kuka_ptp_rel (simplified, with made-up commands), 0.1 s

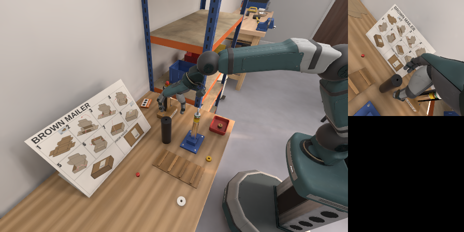R joints -11 27 76 41 4, 699 145 1007, -1 4 -100, 99 15 0, 67, tips 15 6 125, 24 88 125, 6 88 125. Torso joints 486. Base. Camera 526 598 1440, 24 -68 -70, -93 -36 3

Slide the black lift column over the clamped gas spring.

PTP_REL {A1 0.14, A2 1.65, A3 -1.32, A4 -0.11, A5 -0.85}
GRIP(60.5)
SET_index({index_x 0.0, index_y -1.7, index_z 0.0})
